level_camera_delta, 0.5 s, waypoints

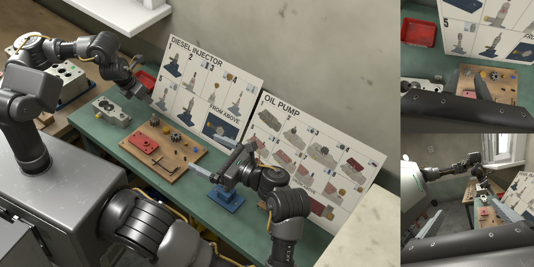R 6 895 747, -82 7 57, 57 -3 82, 110. L -203 1035 1116, 35 88 31, 69 -2 -72, 34. Camera 1191, -1 74 67, 100 1 0

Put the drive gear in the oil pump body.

R500500500 L522551497498497505500
